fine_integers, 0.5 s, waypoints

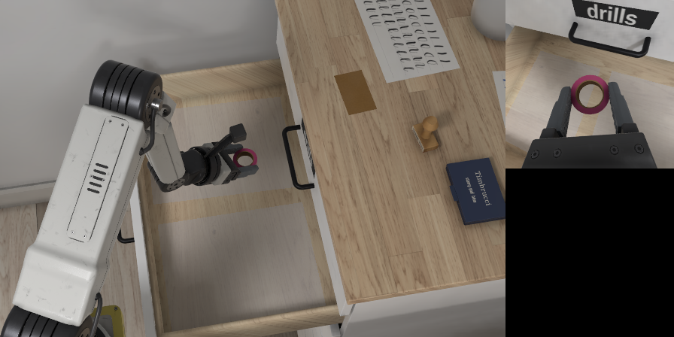R 489 -314 210, 32 -74 -60, -92 -39 0, 42. Camera -201 -191 1517, 45 -9 -89, -17 -98 1
48942,-31409,20989,20352,-13393,10209,4236

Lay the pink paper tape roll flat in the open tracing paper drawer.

49664,-31450,8553,20697,-13030,10379,3244
